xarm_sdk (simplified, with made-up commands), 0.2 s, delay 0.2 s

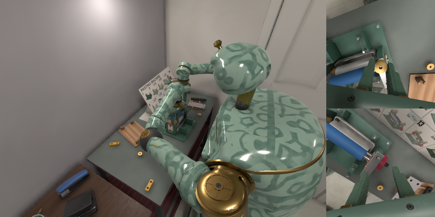R 422 -349 950, 0 1 -100, 75 -66 -1, 44. L 391 -170 922, 0 -1 -100, 55 83 -1, 22. Base. Camera 125 425 1514, 40 -69 -61, -88 -48 -3
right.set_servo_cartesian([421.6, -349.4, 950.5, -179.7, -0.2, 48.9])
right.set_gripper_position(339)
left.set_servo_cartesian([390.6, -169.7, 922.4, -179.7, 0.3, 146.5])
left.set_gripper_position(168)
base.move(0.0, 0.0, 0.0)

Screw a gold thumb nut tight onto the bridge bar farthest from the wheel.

right.set_servo_cartesian([421.5, -349.4, 950.6, -179.7, -0.2, 48.9])
left.set_servo_cartesian([390.3, -169.7, 922.9, -179.6, -0.1, 136.6])
left.set_gripper_position(113)
